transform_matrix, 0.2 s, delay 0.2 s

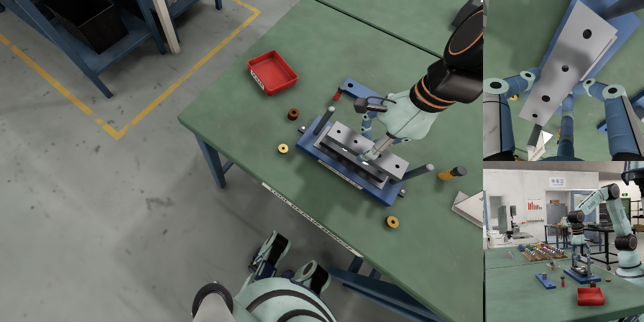R 373 141 106, -9 1 -100, 100 1 -9, 38, tips 0 -42 147, 11 15 142, -12 15 142. Base. Camera 26 245 534, 28 22 -93, 62 -78 0
matrix: -0.013 0.996 -0.091 0.373 1.000 0.013 0.005 0.141 0.006 -0.091 -0.996 0.106; gripper: 0.038; thumb: 0.000 -0.042 0.147; index: 0.011 0.015 0.142; middle: -0.012 0.015 0.142
base: 0.000 0.000 0.000

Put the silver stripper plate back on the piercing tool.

matrix: -0.004 0.995 -0.096 0.393 1.000 0.006 0.013 0.142 0.013 -0.096 -0.995 0.103; gripper: 0.022; thumb: 0.000 -0.004 0.131; index: 0.016 -0.011 0.136; middle: -0.016 -0.011 0.136
